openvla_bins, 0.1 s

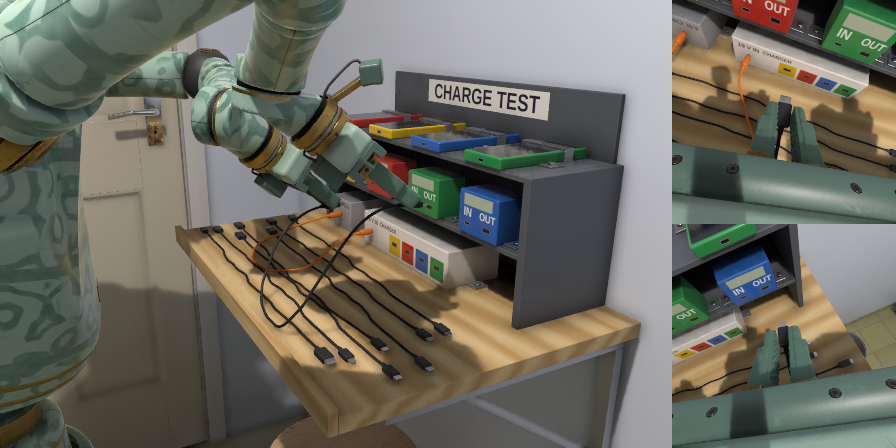R 84 -34 736, 75 56 36, 23 28 -93, 11. L -14 -39 927, 64 48 60, 56 25 -79, 15. Base. Camera 372, -1 -95 -30

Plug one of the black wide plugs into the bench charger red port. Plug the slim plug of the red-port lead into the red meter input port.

132 128 134 128 113 123 0 142 140 131 128 135 131 1 128 128 128
